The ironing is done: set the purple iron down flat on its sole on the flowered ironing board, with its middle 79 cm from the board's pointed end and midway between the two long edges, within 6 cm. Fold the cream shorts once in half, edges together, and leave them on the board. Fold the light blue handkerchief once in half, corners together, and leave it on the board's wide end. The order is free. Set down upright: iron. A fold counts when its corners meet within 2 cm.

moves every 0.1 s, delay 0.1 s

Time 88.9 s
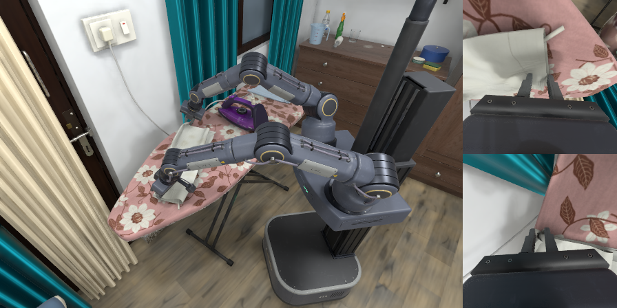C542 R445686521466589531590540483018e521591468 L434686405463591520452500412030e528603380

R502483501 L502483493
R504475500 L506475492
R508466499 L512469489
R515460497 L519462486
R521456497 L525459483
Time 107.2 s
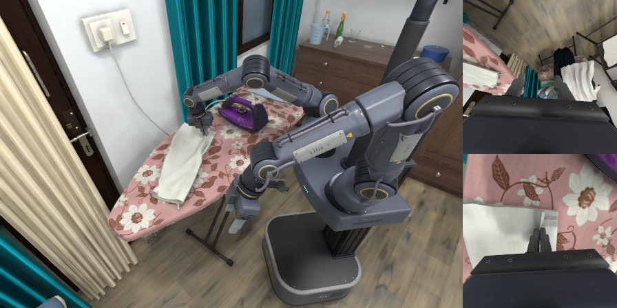C542 R469687497517597515597486483002e522591462 L500650352466594496513500401060e587554359

R503499500
R504499500
R507499499
R509499498
R510498498
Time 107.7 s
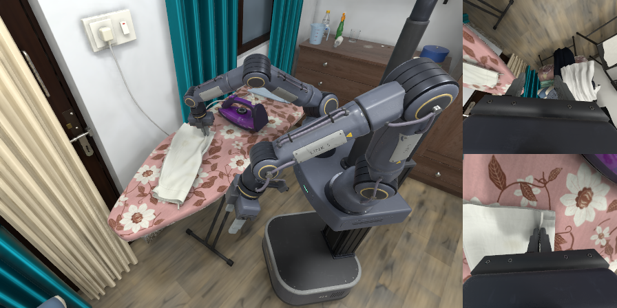C542 R471687497517597515597486483002e523590461 L500650352466594496513500401060e587554359

R509498498
R508499498
R505499499
R503499500
R502499500
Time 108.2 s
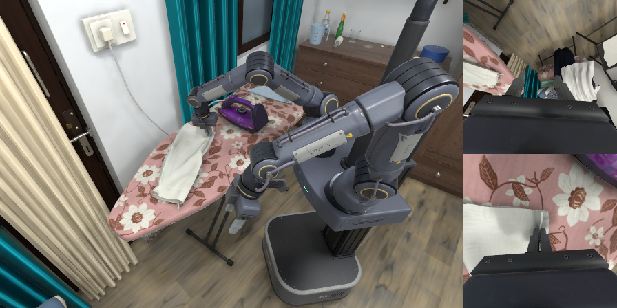C542 R475686496517597515597486483002e525587460 L500650352466594496513500401060e587554359

hold
hold
R501499500500500500518
hold
hold
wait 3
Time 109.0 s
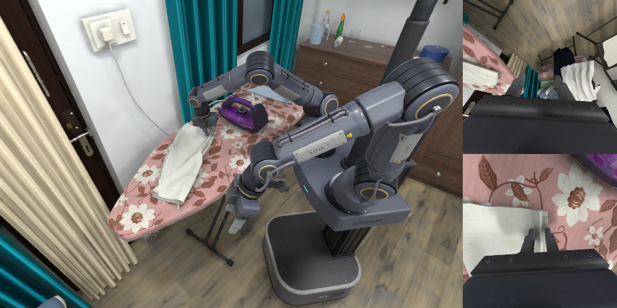C542 R475686496517597515597486483020e525587460 L500650352466594496513500401060e587554359

hold
R501496500
R501491500
R500485501500499501503
R498482503500497501505
R496483505500492501500
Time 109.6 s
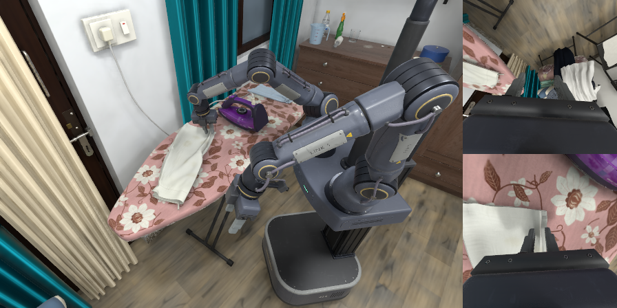C542 R474682496516598515598487484020e526585460 L500650352466594496513500401060e587554359

R493486508500488502509
R490490510501485503500
R488492511501483503503
R488493511501482503500
R488493512501482503503
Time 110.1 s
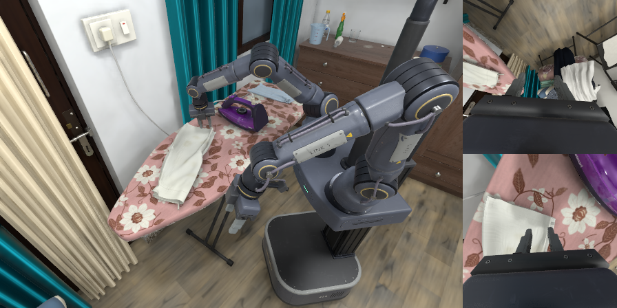C542 R470676500509598519599490505032e529581463 L500650352466594496513500401060e587554359

R488492511502482503500
R487492511502482503503
R487493510501482503500
R488493511501482503504e501497509
R488493511501482503500e501497509
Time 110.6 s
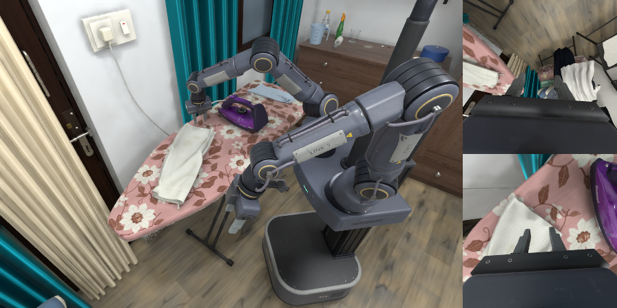C542 R462673506496597522591495541042e529579468 L500650352466594496513500401060e587554359

R488492511501482503503
R488492510501482503500
R488492510501482504503
R488493510501482504500
R488493510501482503500
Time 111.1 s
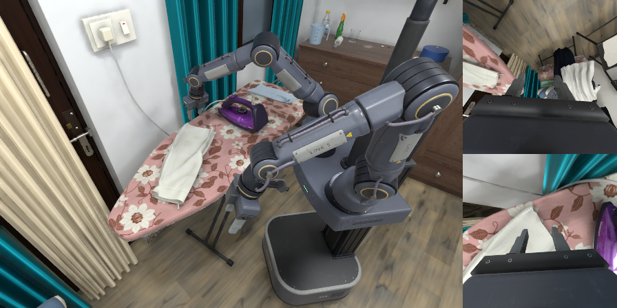C542 R455669512483596520573499568048e531576475 L500650352466594496513500401060e587554359

R488493510501483503500
R490493508501484503500
R493494506501488502500
R496496504500492501503
hold
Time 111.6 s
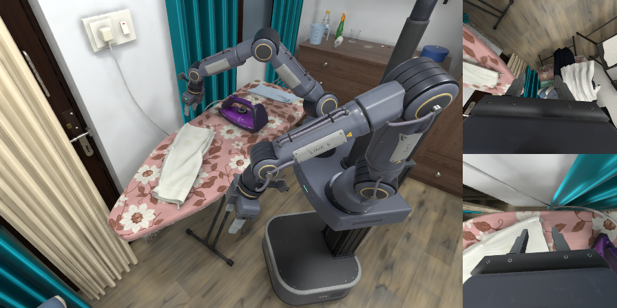C542 R450666516474595516553500585048e532575483 L500650352466594496513500401060e587554359

R500499500
hold
R501499500
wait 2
R500504500500500500480
R499509500500499499461
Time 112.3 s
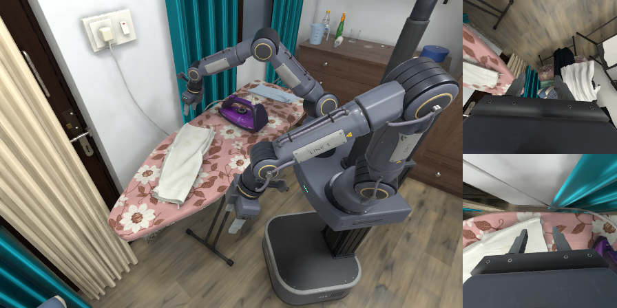C542 R449666517474595515550500587051e532576485 L500650352466594496513500401060e587554359

R496516501499498498500
R494521501498497497460
R494524502498498496467
R493524502498498497500
R493521502498498498500
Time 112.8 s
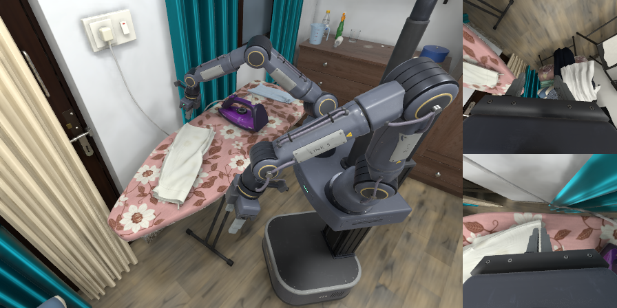C542 R446677517478597512547500588000e526583487 L500650352466594496513500401060e587554359

R493517502
R494514503500499499500
R495512503
R496511502500500500500
R497510501
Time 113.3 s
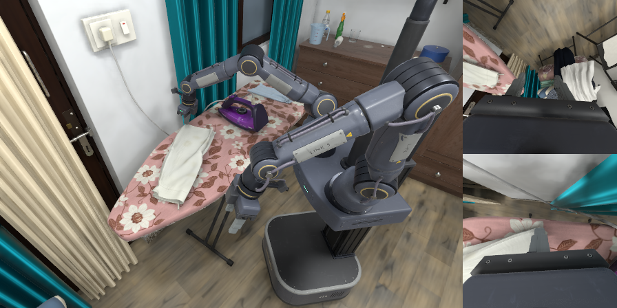C542 R442685519480597510545500589000e520591489 L500650352466594496513500401060e587554359

R498507501
R499505501
hold
R501502500
R501501500
R501499500
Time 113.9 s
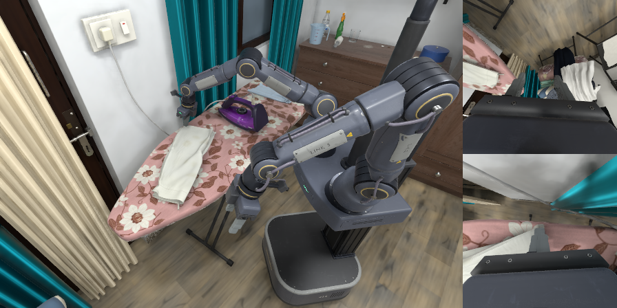C542 R441688519480597510545500589000e519595490 L500650352466594496513500401060e587554359

R501493500
R502485500500500500521
R503475499500500501500
R505468498501500502540
R509458496502499504540
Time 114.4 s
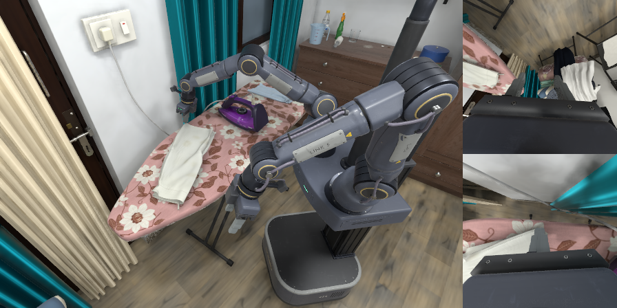C542 R442681519479597510545500589000e520591490 L500650352466594496514500401060e587554359

R512452494502498505540
R514449494503498505538
R513453494503498505500
R510462495502499504500
R508475498501499502500e513488495
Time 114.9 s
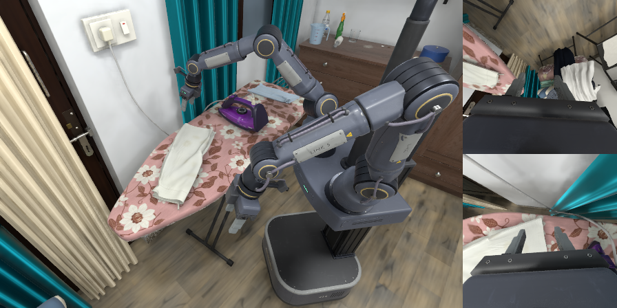C542 R448657516470594514542500591060e534574487 L500650352466594496513500401060e587554359

R504487499
R502495499500500500500
hold
hold
hold
